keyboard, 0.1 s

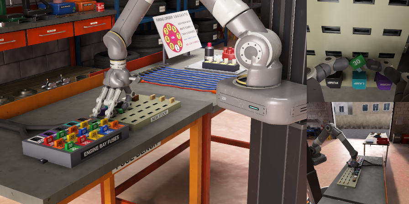R -138 560 1727, 0 100 0, -55 0 -84, 33, tips 0 -30 158, 30 119 162, 0 26 159, -30 118 163. Base. Camera 563, 0 29 96, 100 2 0

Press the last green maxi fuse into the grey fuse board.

> r3 x15 index 0 -3 2 ring 0 -2 2
